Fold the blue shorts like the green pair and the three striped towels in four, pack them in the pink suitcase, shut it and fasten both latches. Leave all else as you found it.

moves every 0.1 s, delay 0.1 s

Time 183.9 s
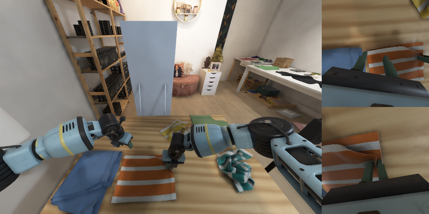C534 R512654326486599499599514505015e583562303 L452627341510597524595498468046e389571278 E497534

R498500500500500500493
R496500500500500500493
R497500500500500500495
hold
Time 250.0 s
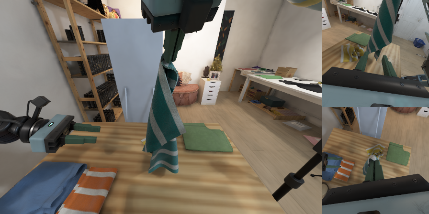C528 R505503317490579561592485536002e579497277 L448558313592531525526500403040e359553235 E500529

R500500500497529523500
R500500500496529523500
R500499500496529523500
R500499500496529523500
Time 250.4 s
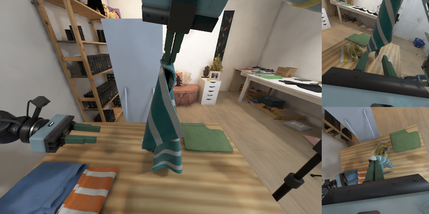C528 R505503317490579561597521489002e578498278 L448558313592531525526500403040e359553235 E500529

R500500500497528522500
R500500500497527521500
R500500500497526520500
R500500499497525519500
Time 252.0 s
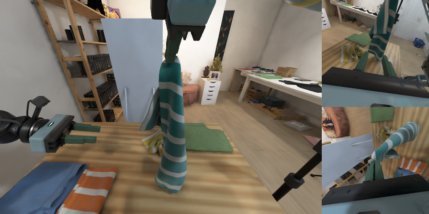C528 R505503317490579560512561422002e578497278 L448558313592531525526500403040e359553235 E500529

hold
hold
hold
hold
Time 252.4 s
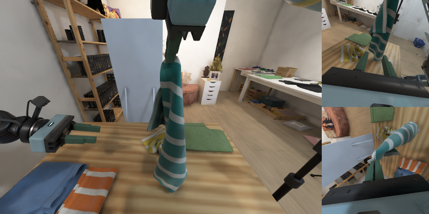C528 R505503317490579560512561422002e578497278 L448558313592531525526500403040e359553235 E500529

hold
hold
hold
hold
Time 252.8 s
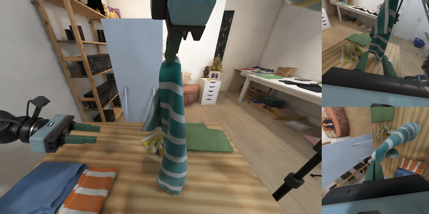C528 R505503317490579560512561422002e578497278 L448558313592531525526500403040e359553235 E500529

hold
hold
hold
hold
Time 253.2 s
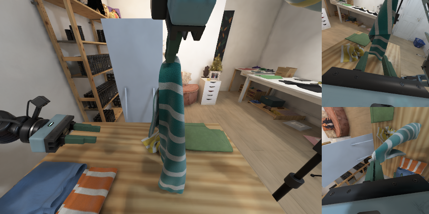C528 R505503317490579560512561422002e578497278 L448558313592531525526500403040e359553235 E500529

hold
hold
hold
hold
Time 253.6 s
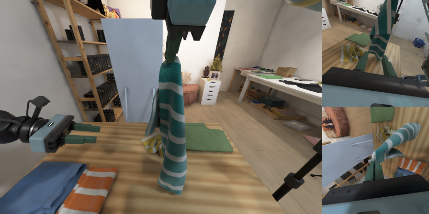C528 R505503317490579560512561422002e578497278 L448558313592531525526500403040e359553235 E500529

hold
hold
hold
hold
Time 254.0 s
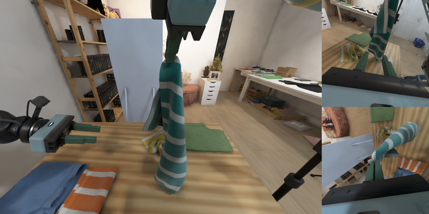C528 R505503317490579560512561422002e578497278 L448558313592531525526500403040e359553235 E500529

hold
hold
hold
hold
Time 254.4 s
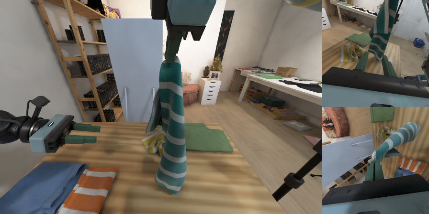C528 R505503317490579560512561422002e578497278 L448558313592531525526500403040e359553235 E500529

hold
hold
hold
hold
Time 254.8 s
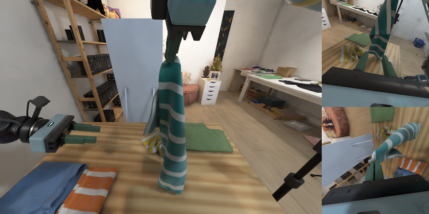C528 R505503317490579560512561422002e578497278 L448558313592531525526500403040e359553235 E500529

hold
hold
hold
hold
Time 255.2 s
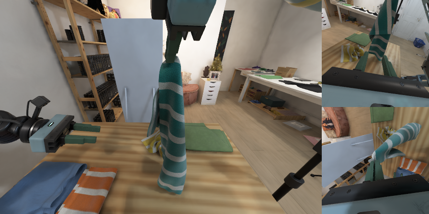C528 R505503317490579560512561422002e578497278 L448558313592531525526500403040e359553235 E500529

hold
hold
hold
hold
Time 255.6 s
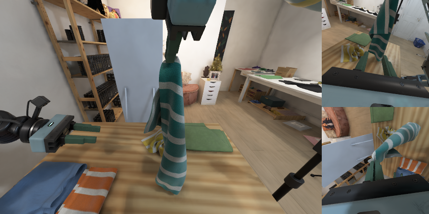C528 R505503317490579560512561422002e578497278 L448558313592531525526500403040e359553235 E500529

hold
hold
hold
hold
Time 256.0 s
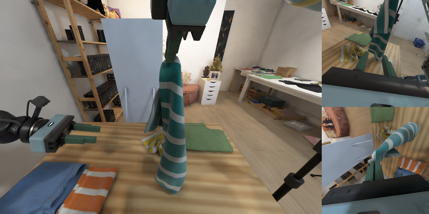C528 R505503317490579560512561422002e578497278 L448558313592531525526500403040e359553235 E500529

hold
hold
hold
hold
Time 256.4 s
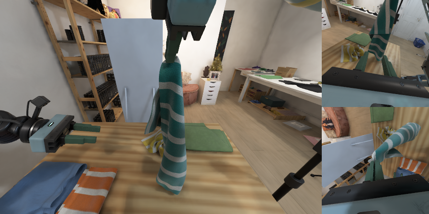C528 R505503317490579560512561422002e578497278 L448558313592531525526500403040e359553235 E500529

hold
hold
hold
hold
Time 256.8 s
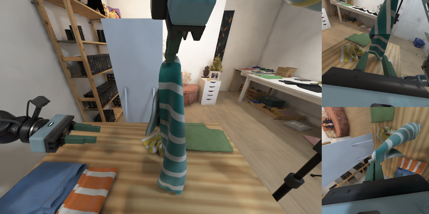C528 R505503317490579560512561422002e578497278 L448558313592531525526500403040e359553235 E500529

hold
hold
hold
hold
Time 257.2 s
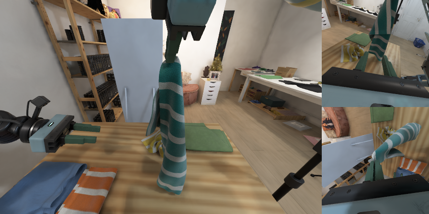C528 R505503317490579560512561422002e578497278 L448558313592531525526500403040e359553235 E500529

hold
hold
hold
hold
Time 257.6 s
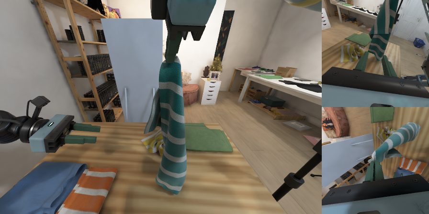C528 R505503317490579560512561422002e578497278 L448558313592531525526500403040e359553235 E500529

hold
hold
hold
hold
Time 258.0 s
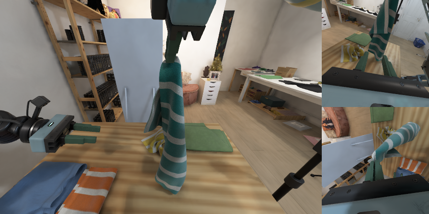C528 R505503317490579560512561422002e578497278 L448558313592531525526500403040e359553235 E500529

hold
hold
hold
hold
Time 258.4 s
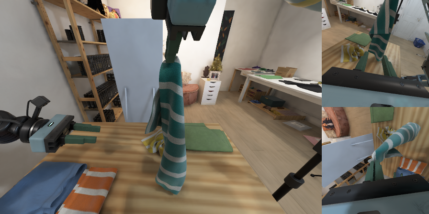C528 R505503317490579560512561422002e578497278 L448558313592531525526500403040e359553235 E500529

hold
hold
hold
hold
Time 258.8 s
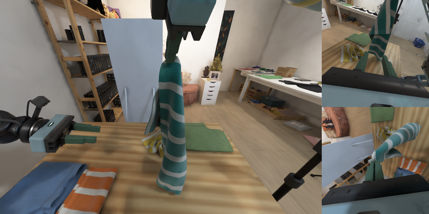C528 R505503317490579560512561422002e578497278 L448558313592531525526500403040e359553235 E500529

hold
hold
hold
hold
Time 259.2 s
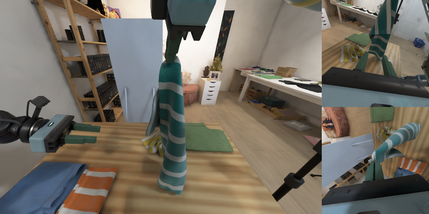C528 R505503317490579560512561422002e578497278 L448558313592531525526500403040e359553235 E500529

hold
hold
hold
hold
hold
